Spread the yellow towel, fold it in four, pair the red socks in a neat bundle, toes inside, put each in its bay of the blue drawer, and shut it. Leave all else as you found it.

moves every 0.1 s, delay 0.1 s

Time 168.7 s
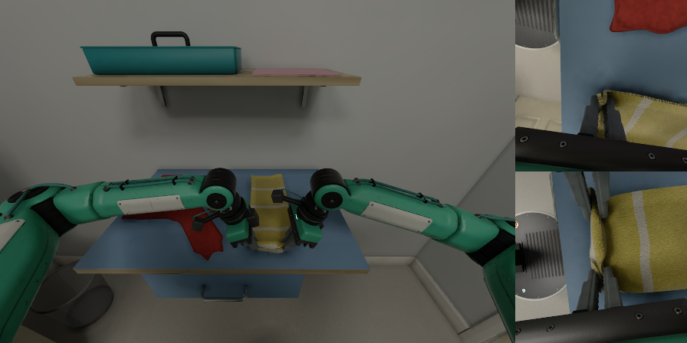C533 R523611330466594500495498600008e630582309 L502610332534594503495499600008e391570319 E500533

R502463540502499500500e489480513 L500466538503499500500e508482505
R502464540503499500500 L500467539503499500500
R502469543504499500500 L501471541504498500500
R502477546505498499500 L501478544505498500500
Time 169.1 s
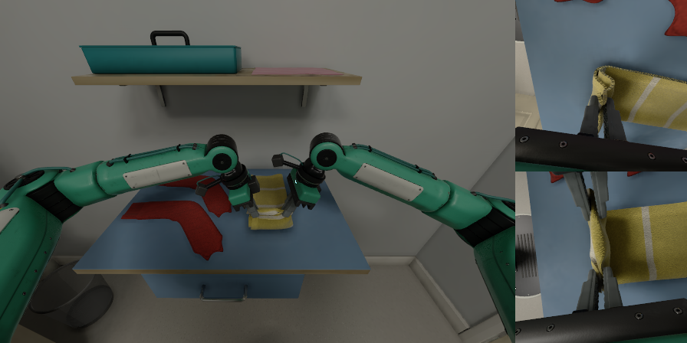C533 R524597348466594502494495600008e626573313 L503596348535594506494495600008e395561321 E500533

R502482550506498499500 L501484547505498500500
R502490550506498499500 L500492547506498500500e513496506
R502498550506498500500 L500499547506497500500e514497506
R502508550506499500500e484501509 L500507547506497500500e516502506
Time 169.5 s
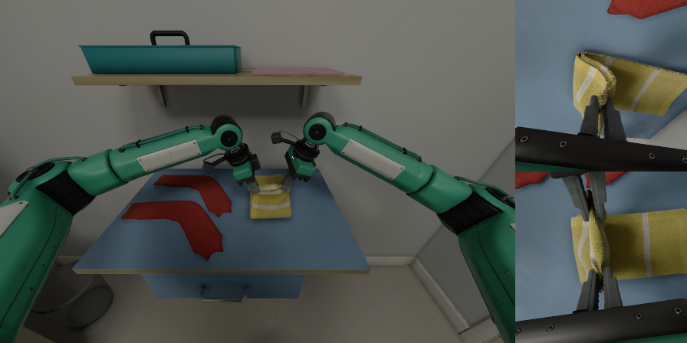C533 R525591368466594507491489599008e619569318 L503591368535593514492489599008e400558324 E500533

R503515550506499500500e484502509 L501515547506498500500e516510508
R503519549506498499500 L501519546506498500500e517510507
R503522546505498499500 L500521543505498500500
R502522539504499500500 L500521537504498500500
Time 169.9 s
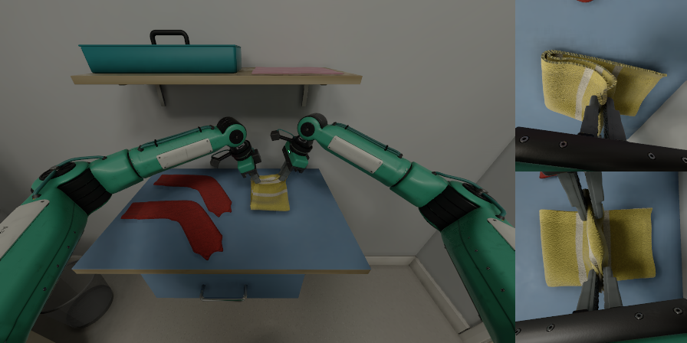C533 R525597389466593513488482598008e612570322 L504596387534592521489482598008e406560326 E500533

R502523533 L499522530
R502524527 L499522525
R502521523 L499521521
R502514514 L499513513
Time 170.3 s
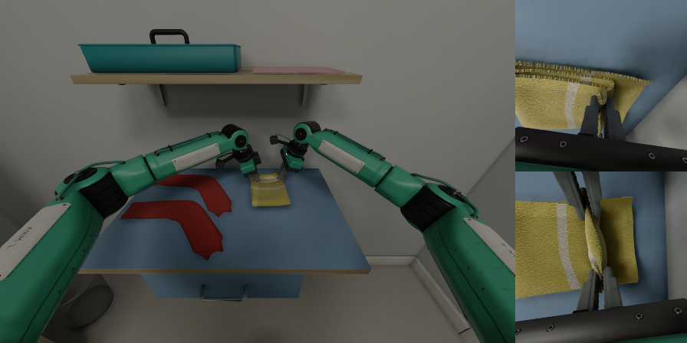C533 R525607402465593514487480597008e605573325 L504606400534591523488480597008e413565328 E500533

hold
hold
hold
R501502500501501499527 L498503500500500501527
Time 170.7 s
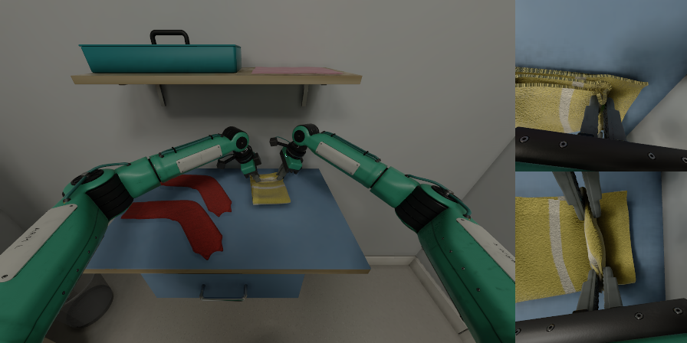C533 R526609405465593515487480597008e602575326 L504607402535591523488480597008e415566329 E500533

R501501500
hold
hold
R500499501 L500499500
